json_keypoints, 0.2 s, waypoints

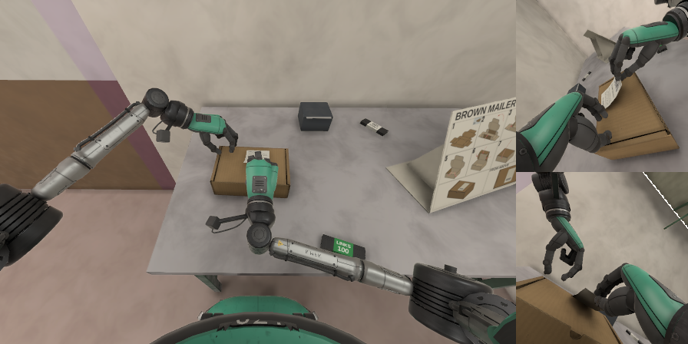R 482 5 909, 85 -3 -53, 53 -1 85, 0, tips 16 41 124, 23 52 125, 7 52 125, -10 43 56, -22 41 51. L 555 106 893, 5 -22 -98, -16 96 -22, 25, tips 15 -28 124, 24 -67 125, 6 -69 125, -10 -40 66, -21 -39 59. Base. Head 0 46. Camera 121 0 1321, 63 0 -78, 0 -100 0
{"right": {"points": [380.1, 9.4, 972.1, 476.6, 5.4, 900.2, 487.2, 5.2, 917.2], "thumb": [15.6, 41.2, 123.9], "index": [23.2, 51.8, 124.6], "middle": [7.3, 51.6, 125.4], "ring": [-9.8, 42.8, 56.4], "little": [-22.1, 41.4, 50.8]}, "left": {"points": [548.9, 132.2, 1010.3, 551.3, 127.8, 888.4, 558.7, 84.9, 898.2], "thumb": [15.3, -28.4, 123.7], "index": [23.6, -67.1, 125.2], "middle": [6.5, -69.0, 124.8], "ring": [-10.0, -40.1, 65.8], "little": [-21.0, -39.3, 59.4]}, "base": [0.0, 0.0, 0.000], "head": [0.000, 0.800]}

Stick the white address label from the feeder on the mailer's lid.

{"right": {"points": [376.7, 9.4, 961.6, 473.2, 5.4, 889.6, 483.8, 5.2, 906.6], "thumb": [17.5, 56.1, 117.9], "index": [21.8, 44.6, 122.0], "middle": [5.9, 44.3, 121.5], "ring": [-9.9, 43.0, 57.2], "little": [-21.4, 41.5, 51.6]}, "left": {"points": [564.1, 96.8, 1022.7, 563.9, 107.3, 901.7, 568.5, 69.6, 904.4], "thumb": [15.4, -33.2, 122.6], "index": [23.1, -64.1, 124.3], "middle": [6.0, -65.3, 123.9], "ring": [-10.0, -40.1, 64.9], "little": [-20.9, -39.3, 58.5]}, "base": [0.0, 0.2, 0.000]}
